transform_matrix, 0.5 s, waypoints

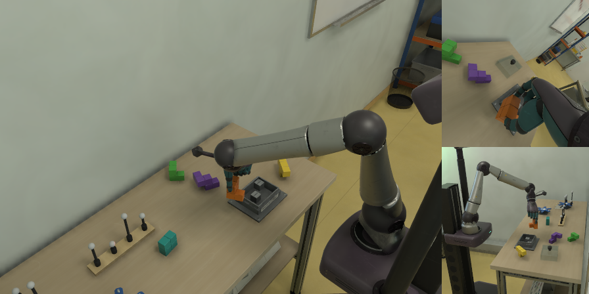R 486 161 139, 0 1 -100, 43 -90 -1, 33, tips 15 13 124, 15 77 125, 6 45 63, -10 42 56, -22 42 51. Base. Camera -112 839 1008, 54 -56 -63, -72 -69 -1
matrix: 0.902 0.431 0.004 0.486 0.431 -0.902 0.009 0.161 0.007 -0.006 -1.000 0.139; gripper: 0.033; thumb: 0.015 0.013 0.124; index: 0.015 0.077 0.125; middle: 0.006 0.045 0.063; ring: -0.010 0.042 0.056; little: -0.022 0.042 0.051
base: 0.000 0.000 0.000

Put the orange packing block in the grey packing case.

matrix: 0.999 0.033 -0.003 0.481 0.033 -0.999 -0.002 0.089 -0.003 0.002 -1.000 0.120; gripper: 0.018; thumb: 0.016 0.031 0.122; index: 0.017 0.059 0.122; ring: -0.011 0.042 0.056; little: -0.021 0.041 0.051
